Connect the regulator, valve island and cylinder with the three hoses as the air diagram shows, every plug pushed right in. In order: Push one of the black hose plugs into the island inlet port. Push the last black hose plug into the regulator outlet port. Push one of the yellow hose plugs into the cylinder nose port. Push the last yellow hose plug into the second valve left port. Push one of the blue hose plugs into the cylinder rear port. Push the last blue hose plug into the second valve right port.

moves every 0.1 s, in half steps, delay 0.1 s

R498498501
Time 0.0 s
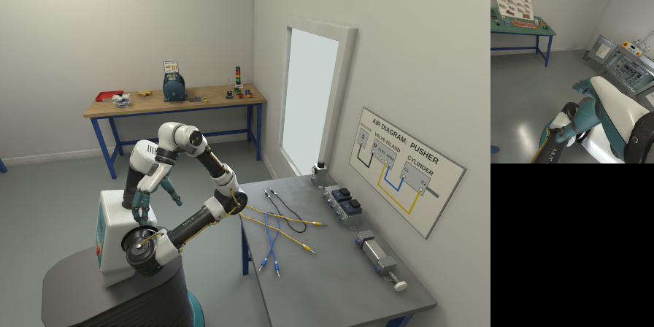C533 R440629385514596476432491427096t515488623i521606624m504606625r487607622l472604602e485651426

Rm500498500
Ri498500500m500481499r500489501l500498501
R496496501i496500500m500456485r500458494l502476507
Ri495500500m502445462r502437467l506446496
Rm502459456r503450448l507439468
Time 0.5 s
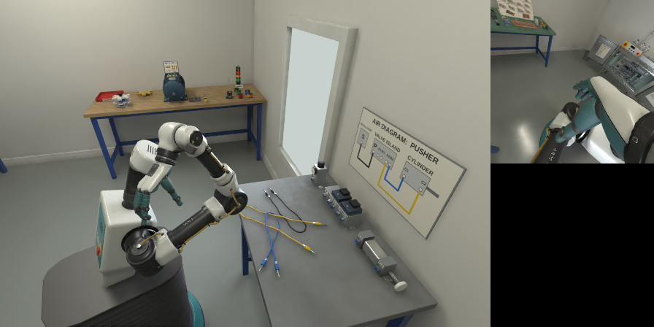C533 R440629385514596476432491427086t515488623i518605624m504572617r487577620l473589608e485652426

Ri498500500m502483469r502477457l505462455
Rl501489465
Rm500499494l500500486
Rm500500496r500500498l500501494
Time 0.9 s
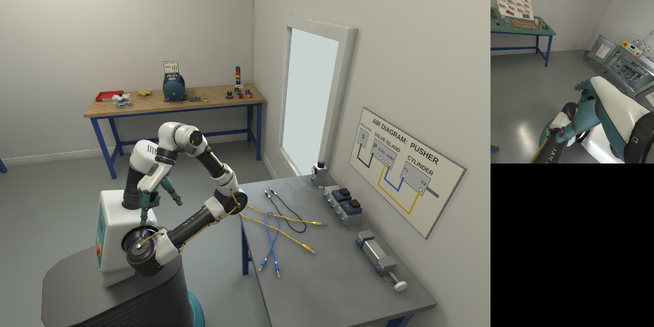C533 R440629385514596476432491427072t515488623i516605624m506544578r490539571l478538564e485651426

R496496499m500500497r500500498
R494488498r500500498e501496498
R494478498501500498500r500500498e497486495
R492468500e493478494
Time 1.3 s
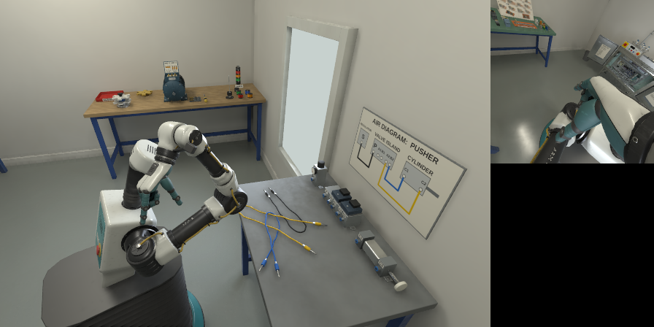C533 R439628384514596476432491427072t515488623i515605624m506544575r490539569l478539560e485651426

R494464500r500500498e492474493
R496456501r500501499e490468491
R496448499r500501499e488460490
R496442499e489456488
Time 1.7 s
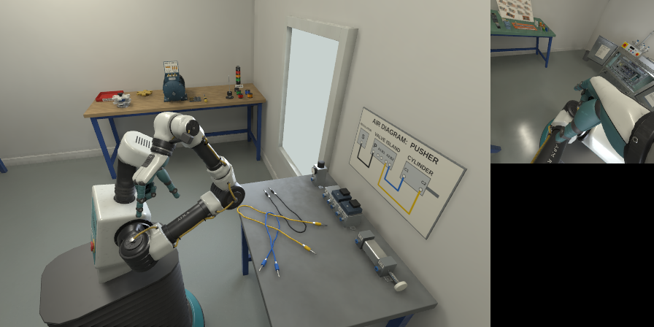C533 R439620384515596476432492427072t515488623i515605624m506544575r490540567l478539560e482644425

R498444501e486454490
R498448501e488460490
R496448501501500498500e488458490
R492452498e488458490
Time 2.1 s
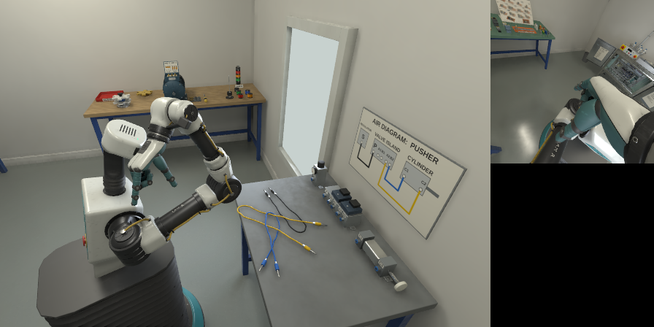C533 R438609384515596476432492427072t515488623i515605624m506544575r490540566l478539560e480635423

R485446493503500497500e486446490
R478440489504500495500e485436487
R473436486504500493500e483428487
R473438486504500493500e483430489
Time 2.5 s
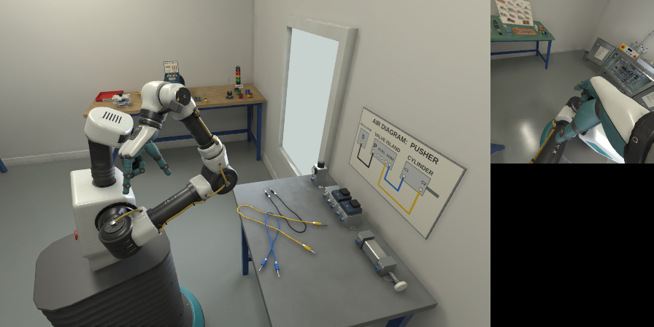C533 R436598382517596478432495427072t515488623i515605624m506544575r490540566l478539560e477624421

R475438486504500493500e483428487
R475438486504500495500e483430487
R474440488504500495500e485432487
R476444489504500495500e484436489
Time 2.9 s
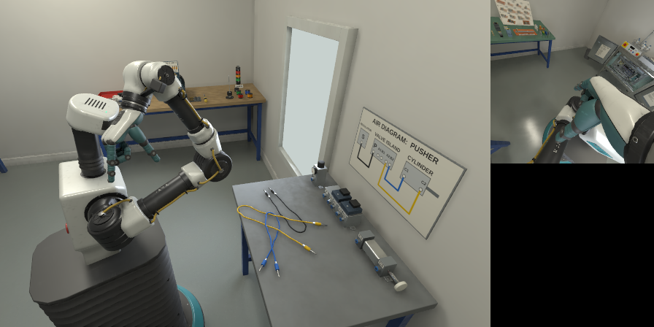C533 R431586379521596480432500427072t515488623i515605624m506544575r490540566l478539560e473609418

R478444489504500495500e484436489
R480446490502500494500e488442490
R480444490501500496500e486440490
R481452492501500496500e490448491
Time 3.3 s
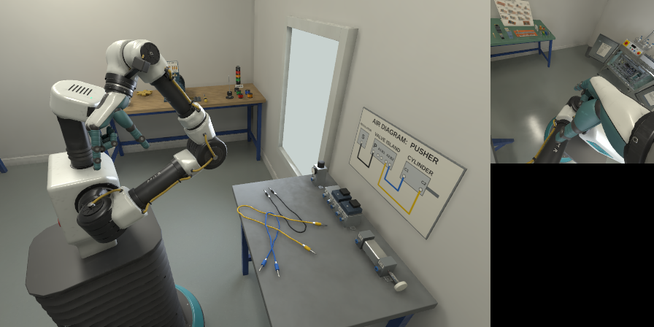C533 R428576377525595482432504427072t515488623i515605624m506544575r490540566l478539560e470596417

R483456493503500497500e492450491
R484448491503500497500e491442489
R480442490503500497500e489436488
R481446492501500496500e488440490
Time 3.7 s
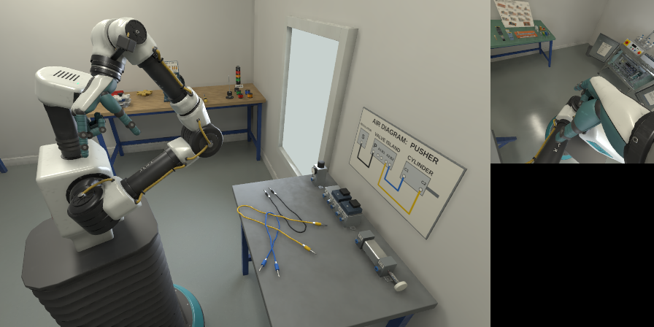C533 R425566376527595484432507427072t515488623i515605624m506544575r490540566l478539560e467585415

R485454495501500496500e492450493
R487452496e493450494
R487446494501500496500e492442491
R487446494e492442491
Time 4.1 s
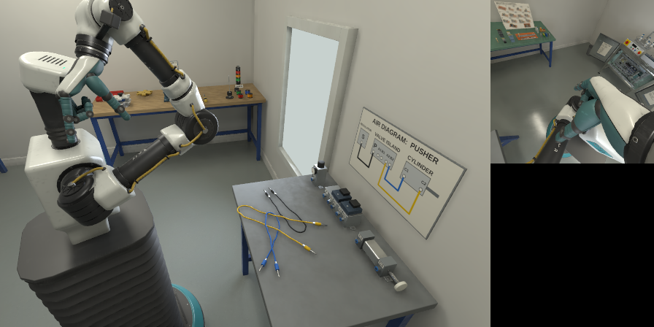C533 R422556374529595485432509427072t515488623i515605624m506544575r490540566l478539560e465574414

R487448494503500497500e494444492
R489454497e496450493
R490458497e497454495
R492466498e501466498
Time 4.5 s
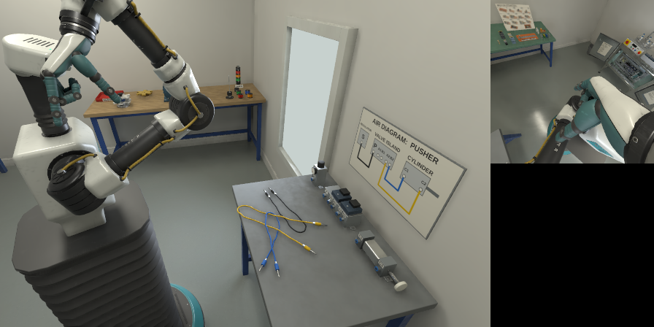C533 R421546373531594486432511427072t515488623i515605624m506544575r490540566l478539560e464563413

R494474500501500498500e499472498
R496484501
hold
hold
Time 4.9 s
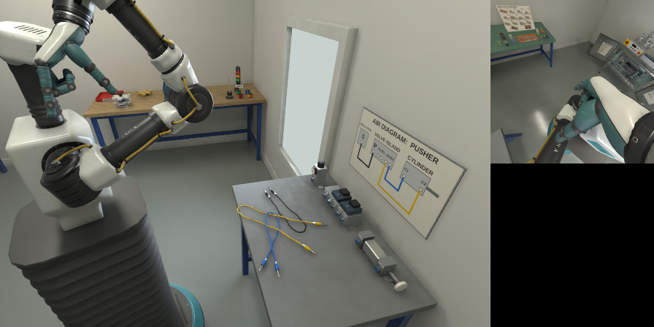C533 R420543373531594486433512427072t515488623i515605624m506544575r490540566l478539560e463557413

hold
hold
B501500501
B505501505
B511503511
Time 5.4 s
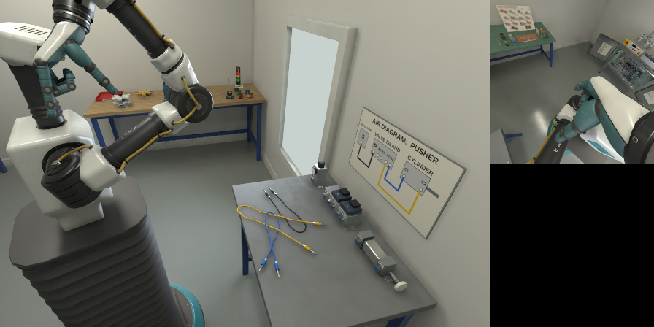C533 R420543373531594486433512427072t515488623i515605624m506544575r490540566l478539560e463557413

B518505518
B525506525
B531508531
B537509536
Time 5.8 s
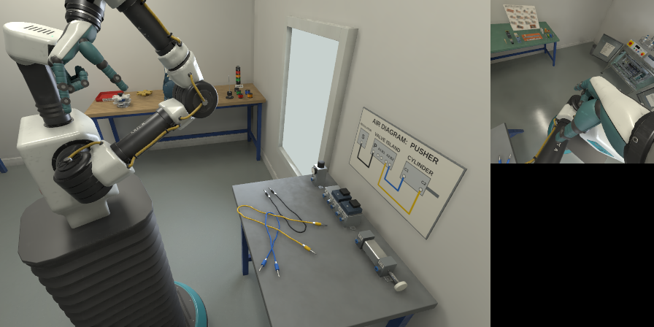C533 R426542379532594488436512424072t515488623i515606624m506544575r490540566l478539560e467557422

B541511541
B544512544
B547513547
B550513550
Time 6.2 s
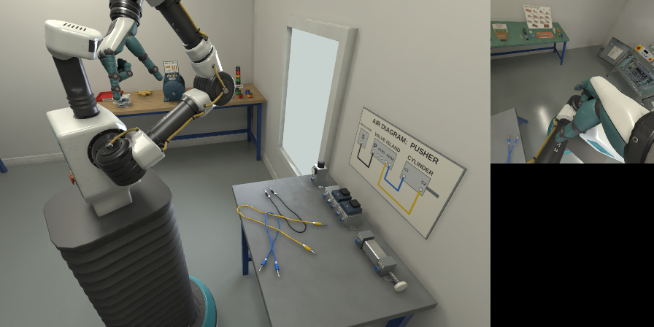C533 R441543399533594492445512417072t515488623i515606624m506544575r490540566l478539560e477557446

B550514551
B550514550
B550514550
B548513548
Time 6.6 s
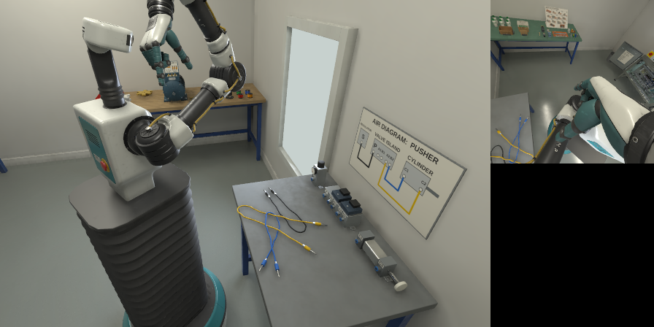C533 R456542426534594497458512410072t515488623i515606624m506544575r490540566l478539560e484557477

B545512545
B542511542
B537510538
B532509532
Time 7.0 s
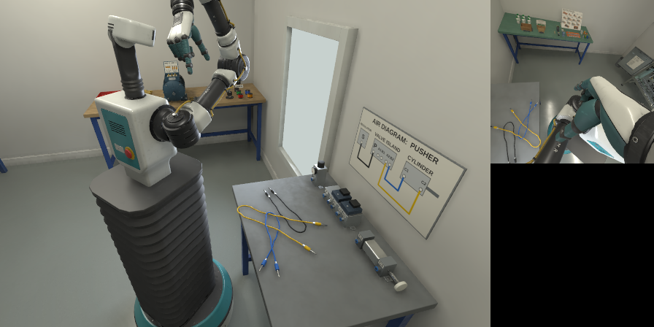C533 R466542452534594501471512405072t515488623i515606624m506544575r490540566l478539560e487557506

B526507526
B521505520
B514503514
B507501507
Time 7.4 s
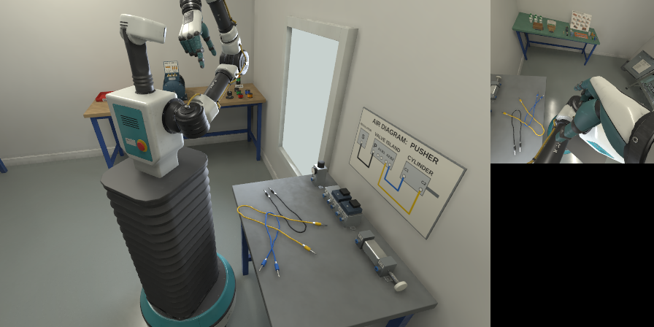C533 R470542468534594504478512403072t515488623i515606624m506544575r490540566l478539560e487557523

hold
hold
hold
hold
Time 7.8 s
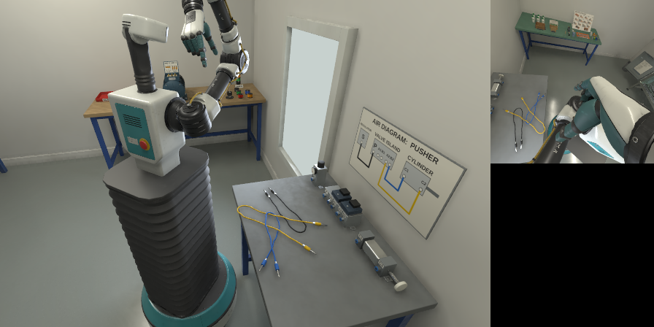C533 R471542469534594504480512403072t515488623i515606624m506544575r490540566l478539560e487557526

hold
hold
hold
hold
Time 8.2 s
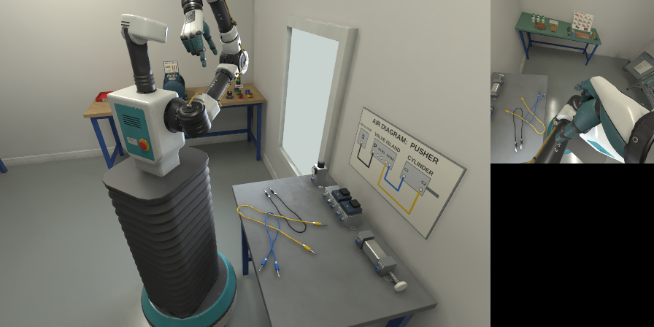C533 R471542470534594504480512403072t515488623i515606624m506544575r490540566l478539560e487557526

hold
E496503
E477520
E445546
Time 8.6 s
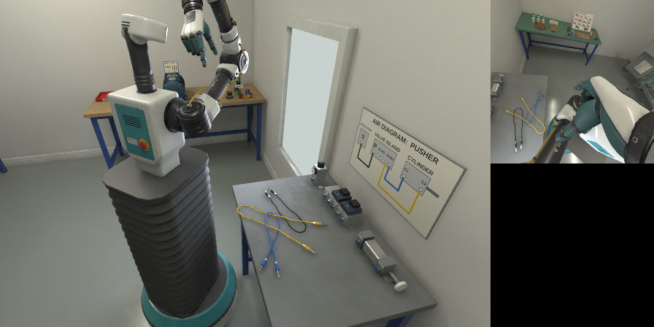C533 R471542470534594504480512403072t515488623i515606624m506544575r490540566l478539560e487557526

E411575
E386596
E378603
E389593
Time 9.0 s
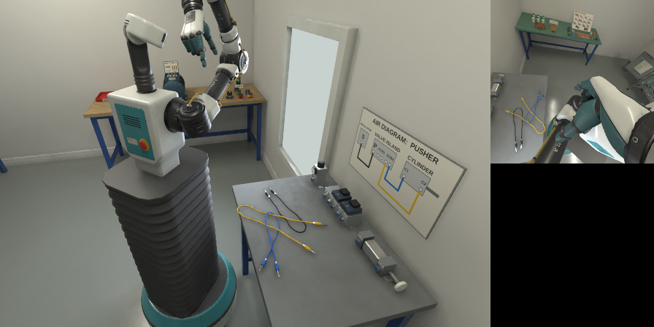C533 R471542470534594504480512403072t515488623i515606624m506544575r490540566l478539560e487557526

E417570
hold
hold
hold
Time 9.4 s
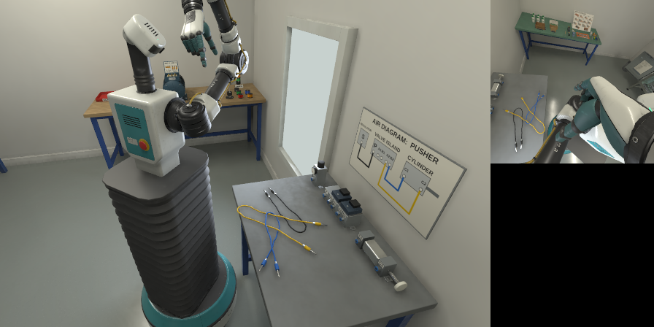C533 R471542470534594504480512403072t515488623i515606624m506544575r490540566l478539560e487557526

hold
hold
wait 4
R498498502498500502500
R500498502496500502500
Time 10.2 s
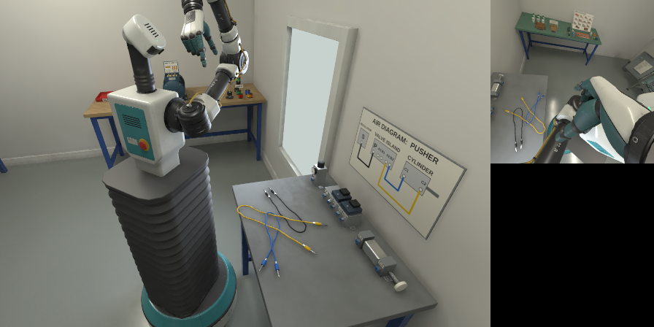C533 R471542470534594504480512403072t515488623i515606624m506544575r490540566l478539560e487557526

R504500502492500503500
R506500503492500503500
R506500503489498505500
R506500503487498505500
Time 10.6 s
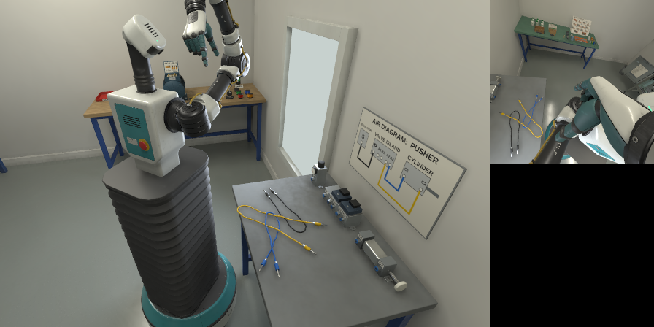C533 R472543470531595500480506402072t515488623i515606624m506544575r490540566l478539560e489559527

R508502503485498504500
R510502505483500506500
R511502505481500508500
R513502505479498510500
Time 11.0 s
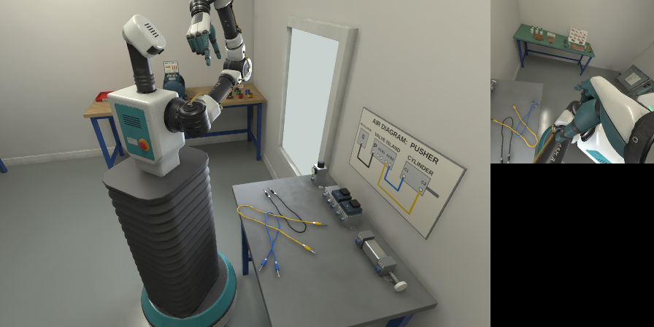C533 R474544470527596490480495402072t515488623i515606624m506544575r490540566l478539560e491565528

R515502506477498510500
R515502506475498509500
R515504508473498511500
R517504508470498513500
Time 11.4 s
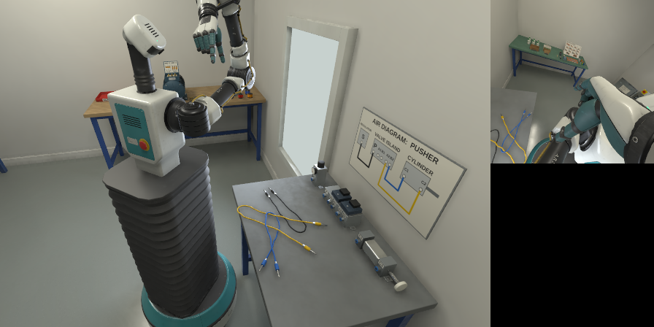C533 R478545471520595475483478404072t515488623i515606624m506544575r490540566l478539560e494573529

R519504508470498513500
R521502508468498515500
R521504510466498514500
R521504512464498516500
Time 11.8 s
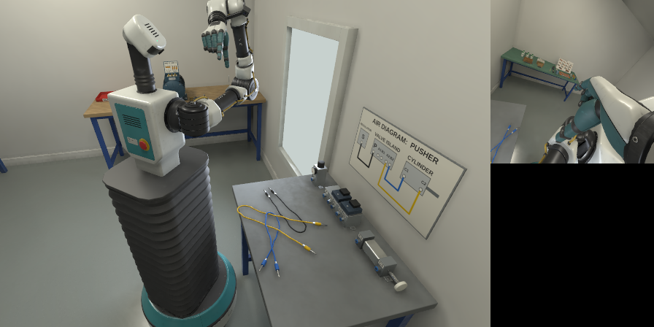C533 R482545472511589455488457411072t515488623i515606624m506544575r490540566l478539560e498585528

R521504512464500516500
R523502513462500518500
R525504515460500518500
R524504517458500520500
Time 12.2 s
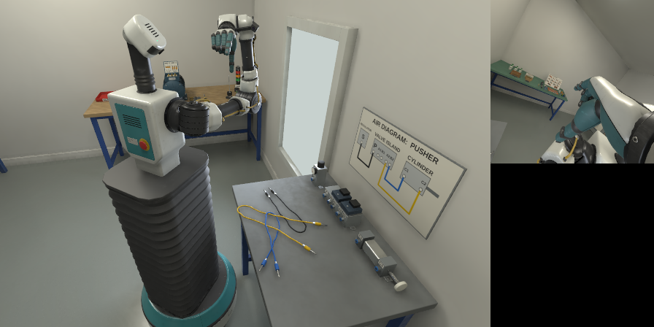C533 R487546474501575434495434425072t515488623i515606624m506544575r490540566l478539560e501599526

R526506519458500520500
R526506523455500521500
R527508525453500521500
R527508527453500521500
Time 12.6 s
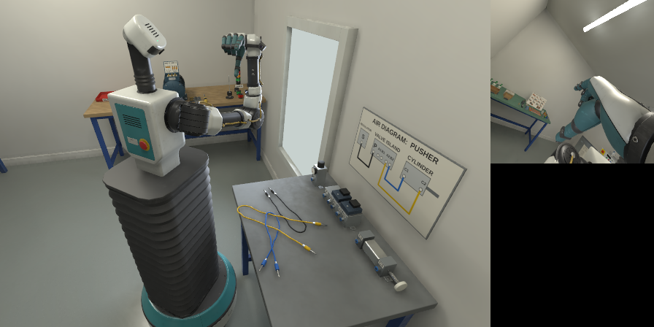C533 R493547477491552415506415448072t515488623i515606624m506544575r490540566l478539560e503616520

R527510529451502521500
R527512533449502523500
R528516535449502523500
R528518539447504522500
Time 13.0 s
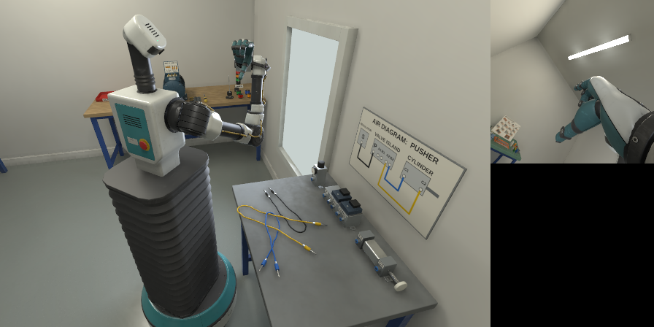C533 R499548483484518403521405479072t515488623i515606624m506544575r490540566l478539560e504632510

R528522541445504522500
R527526545445504522500
R527532545445504520500
R527536547443504520500
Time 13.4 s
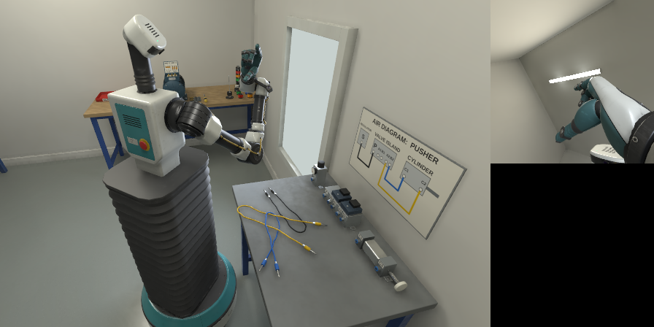C533 R506552492482479404537408513072t515488623i515606624m506544575r490540566l478539560e502647495

R525542549442504520500
R524548553442504520500
R522554553442504518500
R520562553440504518500
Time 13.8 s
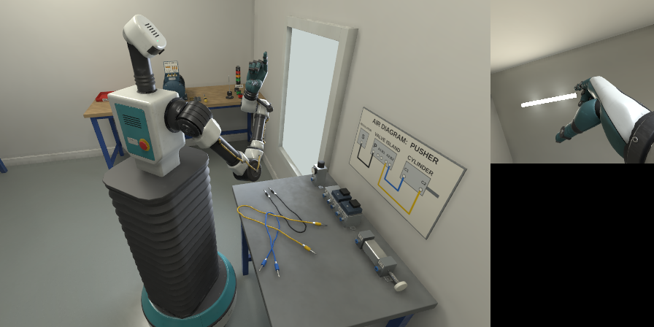C533 R512560502485441421550426546072t515488623i515606624m506544575r490540566l478539560e500657477

R517570550438504517500
R515576550438502515500
R511584547438502515500
R507590543438502513500
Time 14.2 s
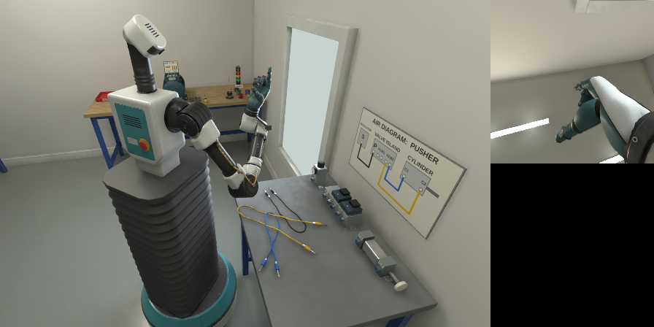C533 R516574514493412454558459570072t515488623i515606624m506544575r490540566l478539560e496662456

R504598541438500513500
R502604534438496515500
R503612526440492520500
R508618517445486528500
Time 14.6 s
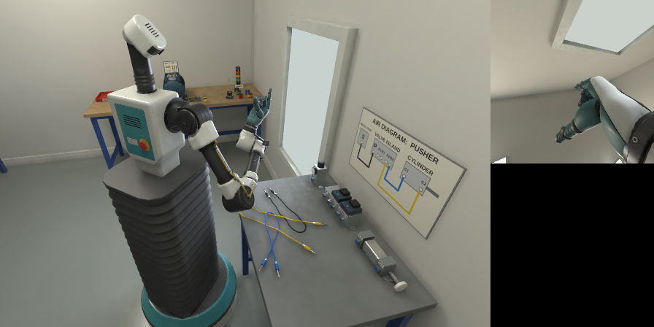C533 R518594523504400495560498580072t515488623i515606624m506544575r490540566l478539560e491661436

R519628506451480543500
R535628492465474565500
R549622479485472583500
R555606474506476595500
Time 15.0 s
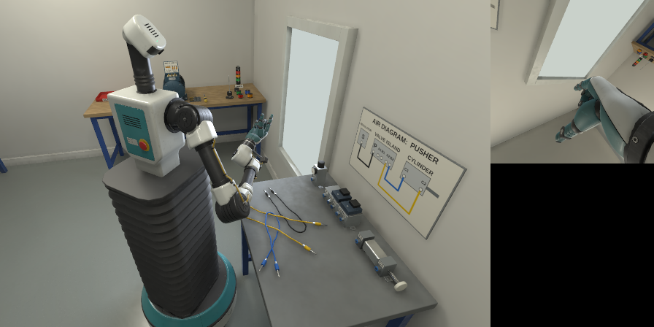C533 R525620524536411526540540583072t515488623i515606624m506544575r490540566l478539560e487655418

R557596472519484599500
R556588470529492600500
R550584469538498599500
R543582471542502597500
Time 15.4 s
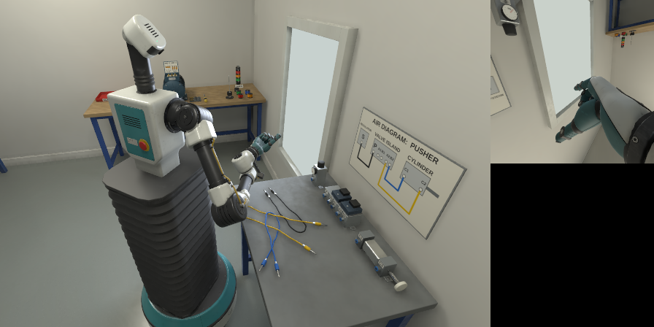C533 R538641517583448521502539592072t515488623i515606624m506544575r490540566l478539560e485651409

R535582472544508595500
R527580473546512594500
R519578476548518592500
R511572477545520585500
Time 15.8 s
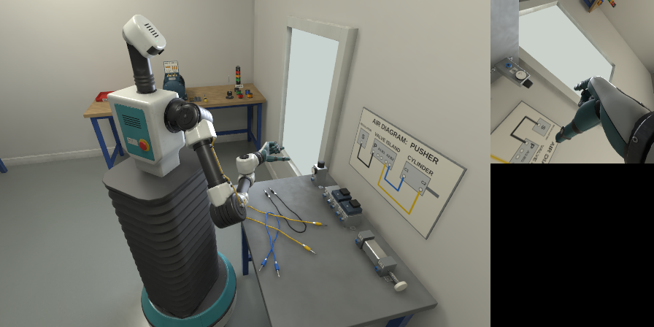C533 R546660510600505508492504600072t515488623i515606624m506544575r490540566l478539560e484649406

R504568480543524581500
R500562482542528575500
R496558483541530571500
R494554485539532567500
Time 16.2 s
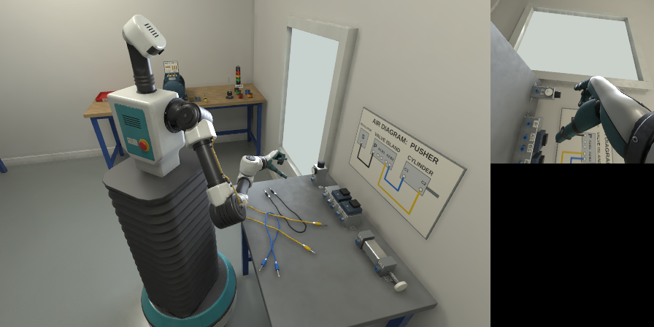C533 R546675505584555501516473595072t515488623i515606624m506544575r490540566l478539560e484647405

R491548487537532564500
R489544489534534560500
R487540491532534556500
R487536491528536553500
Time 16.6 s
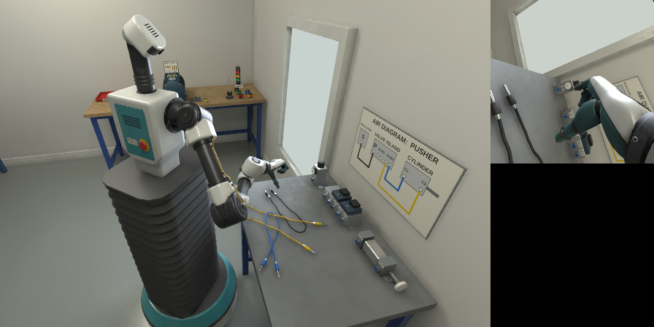C533 R543687502553584505550464579072t515488623i515606624m506544575r490540566l478539560e485646404

R489532491525534549500
R489528493523534545500
R487526493522536543500
R487522495520534538500
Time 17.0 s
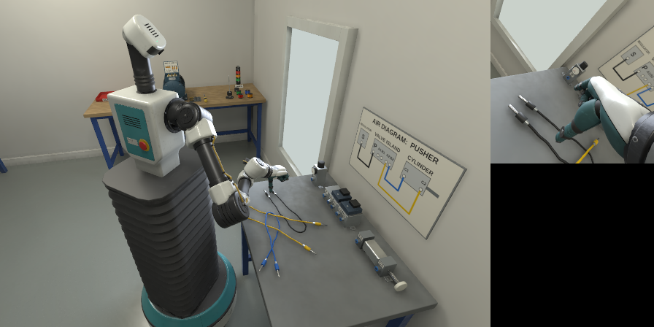C533 R540694500525596513577472557072t515488623i515606624m506544575r490540566l478539560e487645403

R489520495518532536500
R489520495516530534500
R488518497513530532500
R488516497511528527500
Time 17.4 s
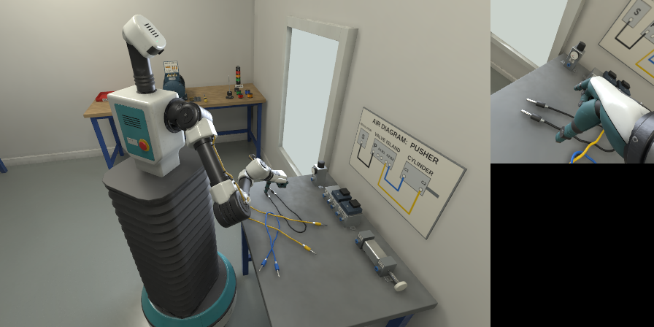C533 R537699499505597522593487535072t515488623i515606624m506544575r490540566l478539560e488644403

R490512497511526525500
R490512497510524523500
R492510497508522521500
R492508497506520519500
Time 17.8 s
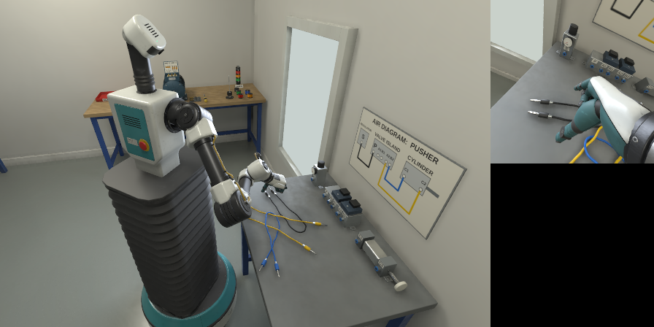C533 R534702498493595530598502518072t515488623i515606624m506544575r490540566l478539560e488643403

R492508497504518517500
R492506499504516515500
R494506499503514512500
R496504500503512508500
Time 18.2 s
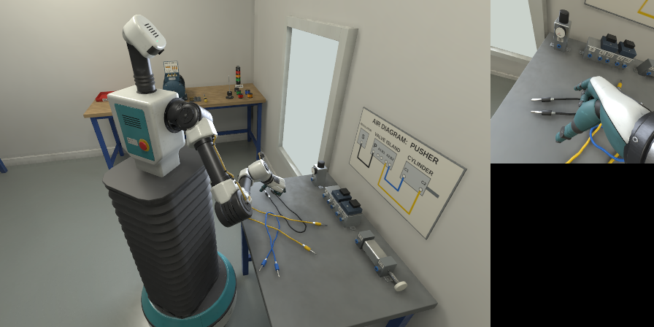C533 R533703498486593535599512506072t515488623i515606624m506544575r490540566l478539560e489643403

R496502502501508506500
R496500502502506504500
hold
R500500502500502502500
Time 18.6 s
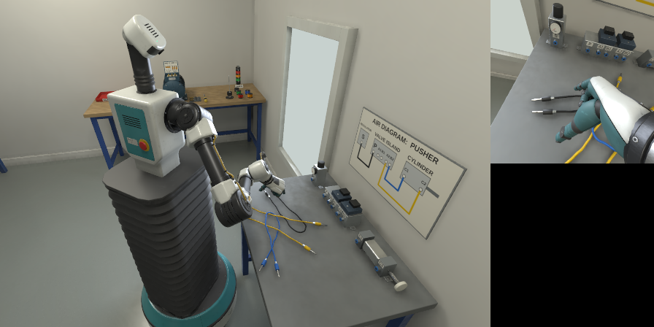C533 R532704497485591538599517500072t515488623i515606624m506544575r490540566l478539560e489643403

hold
hold
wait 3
R498496504
R497496506
